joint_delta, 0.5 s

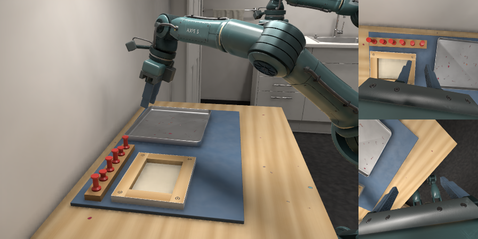R joints 141 -3 -126 52 -30 99 -137, 476 -2 265, 0 0 -100, 0 -100 0, 110. L joints -31 136 24 68 120 -77 32, 536 484 188, 26 17 -95, 49 -87 -3, 34. Torso joints 253. Base. Camera -144 966 457, 70 -61 -36, -66 -75 0

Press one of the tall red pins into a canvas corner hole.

R501500500498501502500500 L330539572326465565549500 T499 B500500500
